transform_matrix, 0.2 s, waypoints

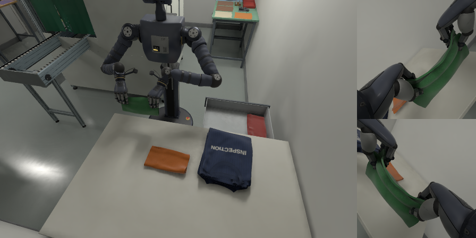R 518 -130 1013, 29 12 -95, 88 36 31, 5, tips 17 30 126, 20 51 126, 3 49 126, -12 45 121, -28 49 109. L 515 41 1013, 30 -11 -95, -89 32 -31, 4, tips 16 -32 126, 22 -52 126, 4 -52 126, -12 -45 120, -28 -49 109. Base. Camera 1238 366 1767, -64 -14 -75, -20 98 -1
right matrix: -0.384 0.877 0.288 0.518 0.923 0.365 0.122 -0.130 0.002 0.312 -0.950 1.013; gripper: 0.005; thumb: 0.017 0.030 0.126; index: 0.020 0.051 0.126; middle: 0.003 0.049 0.126; ring: -0.012 0.045 0.121; little: -0.028 0.049 0.109
left matrix: -0.339 -0.893 0.296 0.515 -0.941 0.322 -0.106 0.041 0.000 -0.314 -0.949 1.013; gripper: 0.004; thumb: 0.016 -0.032 0.126; index: 0.022 -0.052 0.126; middle: 0.004 -0.052 0.126; ring: -0.012 -0.045 0.120; little: -0.028 -0.049 0.109
base: 0.000 0.000 0.000

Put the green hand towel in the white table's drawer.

right matrix: -0.381 0.879 0.287 0.520 0.925 0.362 0.118 -0.131 0.000 0.311 -0.950 1.012; gripper: 0.000; thumb: 0.020 0.072 0.107; index: 0.019 0.029 0.116; middle: 0.005 0.039 0.121; ring: -0.012 0.043 0.120
left matrix: -0.335 -0.896 0.293 0.517 -0.942 0.318 -0.103 0.044 -0.001 -0.311 -0.951 1.012; gripper: 0.000; thumb: 0.020 -0.071 0.108; index: 0.019 -0.031 0.116; middle: 0.004 -0.041 0.120; ring: -0.012 -0.044 0.119
base: 0.009 0.000 0.055
